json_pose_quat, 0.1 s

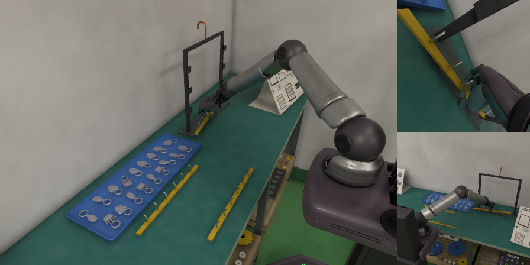R 682 -390 813, 8 -42 -90, 98 18 0, 4, tips 19 33 107, 19 59 108, 7 45 63, -10 43 56, -22 42 51. Base. Camera 148 719 1496, 40 -74 -54, -89 -46 -1
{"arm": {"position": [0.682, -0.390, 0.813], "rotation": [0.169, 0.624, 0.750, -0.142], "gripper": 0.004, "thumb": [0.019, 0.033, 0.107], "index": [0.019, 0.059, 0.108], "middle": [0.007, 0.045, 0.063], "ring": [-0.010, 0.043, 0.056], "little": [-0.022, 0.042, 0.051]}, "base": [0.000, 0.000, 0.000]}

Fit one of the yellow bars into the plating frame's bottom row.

{"arm": {"position": [0.628, -0.387, 0.813], "rotation": [0.167, 0.624, 0.750, -0.141], "gripper": 0.000, "thumb": [0.020, 0.049, 0.097], "index": [0.022, 0.043, 0.098], "ring": [-0.011, 0.043, 0.055], "little": [-0.021, 0.041, 0.051]}}
